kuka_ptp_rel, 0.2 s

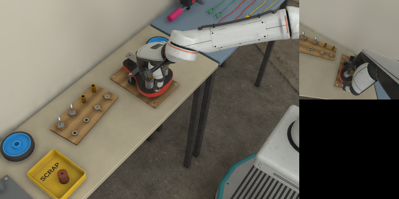R joints -34 8 102 -52 60 52, 595 250 127, -2 -1 -100, 96 -28 -1, 27, tips 22 31 177, 22 98 177, 9 61 105, -14 57 94, -30 56 85. Torso joints 399. Base. Camera 54 965 1146, 38 -50 -78, -79 -61 0

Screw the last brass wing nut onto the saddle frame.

PTP_REL {A1 2.53, A2 -1.38, A3 1.65, A4 1.47, A5 -2.17, A6 -1.48}
GRIP(27.4)
